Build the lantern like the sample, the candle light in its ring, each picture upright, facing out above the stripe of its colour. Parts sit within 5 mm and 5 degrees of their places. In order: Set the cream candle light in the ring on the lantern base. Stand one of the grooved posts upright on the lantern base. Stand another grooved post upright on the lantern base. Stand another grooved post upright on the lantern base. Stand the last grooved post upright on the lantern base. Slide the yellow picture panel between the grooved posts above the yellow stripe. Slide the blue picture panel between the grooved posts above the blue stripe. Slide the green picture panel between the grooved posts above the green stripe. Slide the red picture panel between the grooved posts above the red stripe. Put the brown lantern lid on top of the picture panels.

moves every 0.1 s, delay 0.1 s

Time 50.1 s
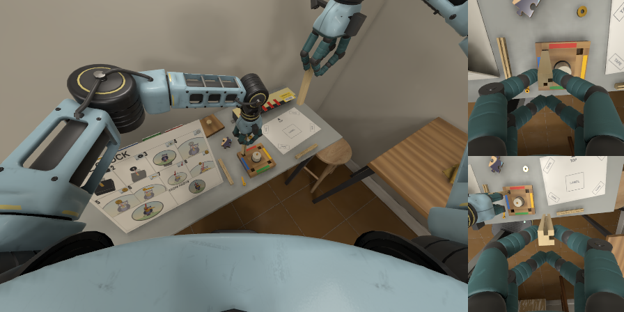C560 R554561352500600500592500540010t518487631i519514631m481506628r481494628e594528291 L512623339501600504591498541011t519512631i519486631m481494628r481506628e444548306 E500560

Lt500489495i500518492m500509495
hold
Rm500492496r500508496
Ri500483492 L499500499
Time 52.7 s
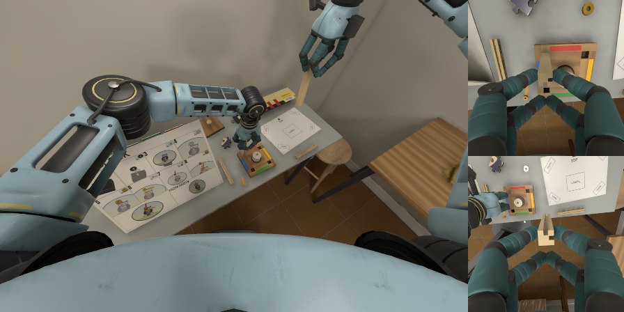C560 R553562352500600500592500540010t518487631i519514631m481506628r481494628e595528290 L512631339500600504591498541015t519514631i519484631m481493628r481508628e445553306 E500560

R480534477502500501500 L493468504500503500500t500510500i500492500m500486502r500514502
R476541473503500502500 L486464510499506500500t500506500m500489502r500511502
R474545471503500502500 L475464519499510500500m500493501r500507501
R473547470503500502500 L465466527499514500500m500496501
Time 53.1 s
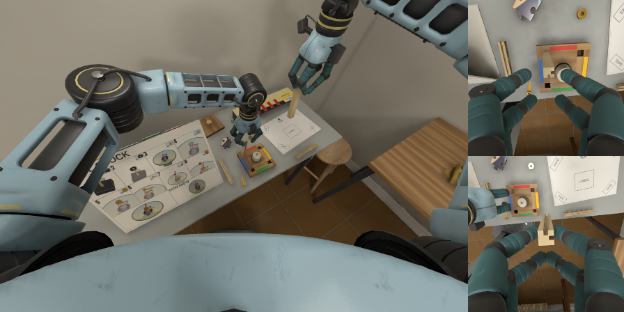C560 R547572345499600503592500540010t518487631i519514631m481506628r481494628e599531289 L510621341501600504593498538034t519525631i519475631m481479630r481521630e442548306 E500560

R473547470503500502500 L457469533500517500500
R472548470503500502500 L453470536500518500500
R473548469502500503500 L451472538500519501500
R473547469502500503500 L451472537500520501500
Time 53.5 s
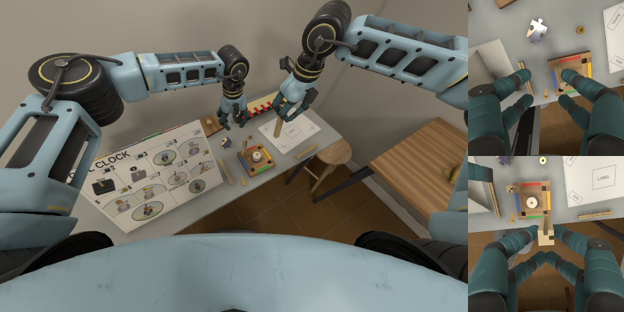C560 R538589335497600507592500540010t518487631i519514631m481506628r481494628e602538288 L497610352502600504598498520035t519525631i519475631m481476631r481525631e434543306 E500560

R474547470503499502500e495514506 L451475534499520501500
R475547471503499502500 L450479528500520501500
R477547474 L447488516500520501500
R481546478502500502500 L445496503500520501500
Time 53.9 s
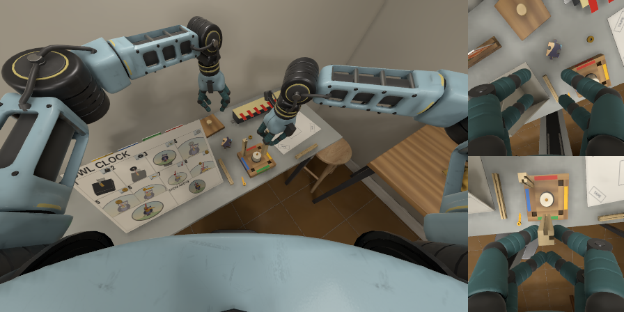C560 R529607326495599510591500540010t518487631i519514631m481506628r481494628e601543289 L480601364502600502600498496035t519525631i519475631m481476631r481525631e429541305 E500560

R486541484 L443506489500520501500
R491535489 L442513479500519501500
R496525494 L441517473500519501500e447504477
R499516497 L441518471499519500500e449504472
